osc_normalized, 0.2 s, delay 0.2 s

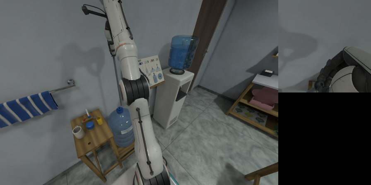R 652 -161 543, 0 0 -100, 93 -37 0, 5, tips 22 52 176, 34 82 179, 9 76 178, -15 61 79, -31 59 72. Base. Camera 11 103 698, 64 -48 -60, -60 -80 0

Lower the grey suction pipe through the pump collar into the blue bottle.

[0.000, -0.007, -0.020, 0.000, 0.000, 0.000, 1.00, 0.000, 0.000, 0.000, 0.000, 0.000, 0.000, 0.000, 0.000, 0.000, 0.000, 0.000, 0.000, 0.000, 0.000, 0.000, 0.000, 0.000, 0.000]
